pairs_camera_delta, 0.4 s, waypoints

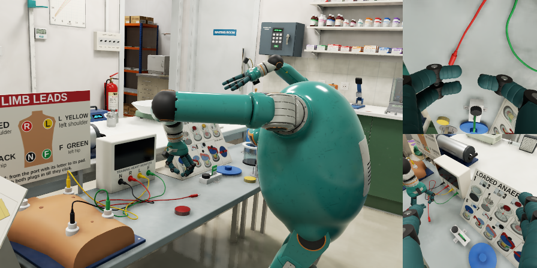R 128 -213 1664, -88 47 -4, -16 -22 96, 126, tips 0 -75 146, 12 74 147, -12 74 147. L -78 159 1447, 13 93 34, -80 -10 59, 19, tips 0 18 130, 12 -18 130, -12 -18 130. Base. Camera 558, 6 -98 -21

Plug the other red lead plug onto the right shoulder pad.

R: position x=+0 y=+0 z=+0 | L: position x=+36 y=+43 z=+2 rotation rx=-1.0 ry=+18.9 rz=+2.8 grip=+1 thumb thumb_x=+0 thumb_y=+0 thumb_z=+0 index index_x=+0 index_y=+0 index_z=+0 middle middle_x=+0 middle_y=-1 middle_z=+1 | base forward=+0 left=+0 turn_left=+0.0
